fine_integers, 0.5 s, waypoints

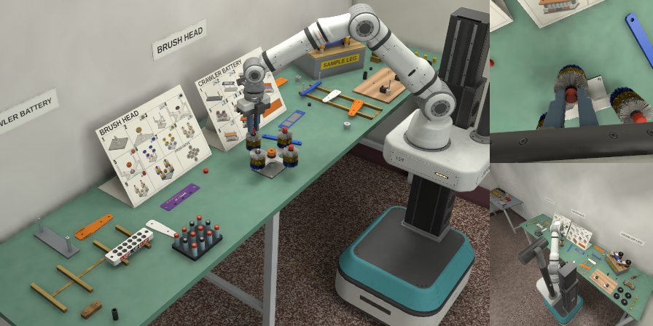R 471 -467 133, 0 0 -100, -96 26 0, 15. Base. Camera 1864 625 1239, -63 -51 -58, -63 78 0
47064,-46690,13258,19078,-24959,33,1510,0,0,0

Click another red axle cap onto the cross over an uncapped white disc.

47082,-46710,12537,19082,-24962,16,21,9,0,0
